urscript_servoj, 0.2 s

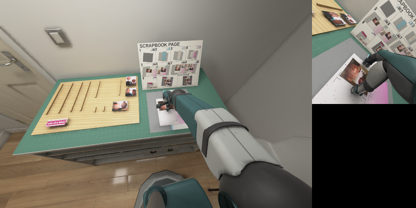R joints -84 27 99 16 0, 107 611 22, 0 2 -100, 10 99 2, 77, tips 15 0 124, 21 91 125, 4 92 126. Torso joints 485. Base. Head 77 55. Camera -44 244 576, 13 56 -82, 98 -22 0
servoj([-1.4695, 0.4659, 1.7292, 0.2831, -0.0029])
rq_move(51)
set_thumb([0.015, 0.000, 0.124])
set_index([0.021, 0.091, 0.125])
set_middle([0.004, 0.092, 0.126])
set_torso([0.485])
set_base([0.000, 0.000, 0.0000])
set_head([1.3486, 0.9591])

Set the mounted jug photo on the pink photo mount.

servoj([-1.4694, 0.4655, 1.7285, 0.2841, -0.0030])
rq_move(33)
set_thumb([0.015, -0.003, 0.124])
set_index([0.021, 0.096, 0.125])
set_middle([0.004, 0.096, 0.126])
set_base([0.000, 0.000, -0.0003])
